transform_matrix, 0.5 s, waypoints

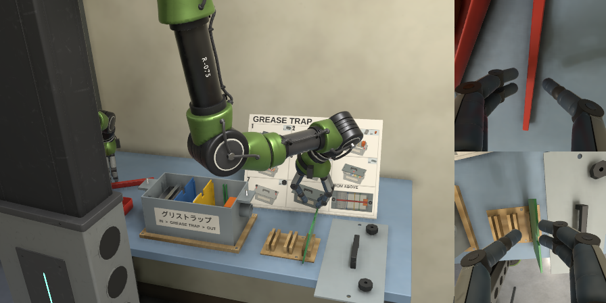R 414 -366 148, 13 4 -99, 7 -100 -3, 23, tips 0 -20 146, 12 19 146, -12 19 147. L 509 385 50, -7 -5 -100, 82 57 -8, 32, tips 0 25 146, 12 -24 146, -12 -24 147. Base. Camera -701 -666 831, 82 40 -42, 41 -91 -6
right matrix: 0.988 0.075 0.132 0.414 0.070 -0.997 0.042 -0.366 0.135 -0.032 -0.990 0.148; gripper: 0.023; thumb: 0.000 -0.020 0.146; index: 0.012 0.019 0.146; middle: -0.012 0.019 0.147
left matrix: -0.569 0.820 -0.066 0.509 0.823 0.567 -0.047 0.385 -0.001 -0.081 -0.997 0.050; gripper: 0.032; thumb: 0.000 0.025 0.146; index: 0.012 -0.024 0.146; middle: -0.012 -0.024 0.147
base: 0.000 0.000 0.000

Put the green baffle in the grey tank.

right matrix: 0.989 0.074 0.131 0.414 0.069 -0.997 0.044 -0.377 0.134 -0.034 -0.990 0.133; gripper: 0.022; index: 0.012 0.018 0.146
left matrix: -0.569 0.820 -0.066 0.509 0.823 0.567 -0.047 0.385 -0.002 -0.081 -0.997 0.050; middle: -0.012 -0.024 0.146
